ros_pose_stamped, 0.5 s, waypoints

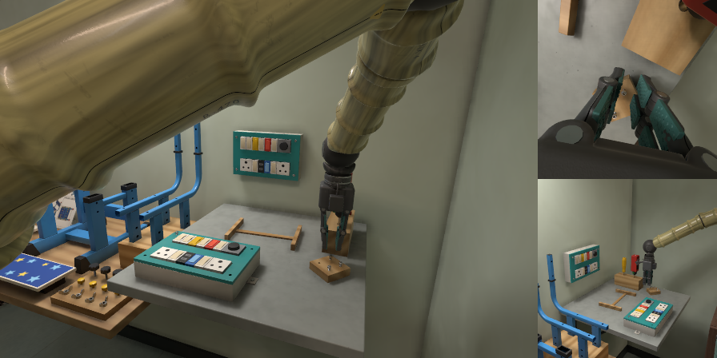R 767 -392 68, 0 1 -100, 32 -95 0, 21. Base. Camera 104 -576 394, 84 48 -25, 50 -87 3
pose: {position: {x: 0.7667, y: -0.3918, z: 0.0677}, orientation: {x: -0.987, y: -0.160, z: -0.001, w: 0.003}}
gripper: {position: 0.0209}
base: {forward: 0.0000, left: 0.0000, turn_left: 0.000}

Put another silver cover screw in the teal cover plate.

pose: {position: {x: 0.7673, y: -0.3911, z: 0.0440}, orientation: {x: -0.987, y: -0.161, z: -0.001, w: 0.002}}
base: {forward: 0.0006, left: 0.0000, turn_left: 0.000}
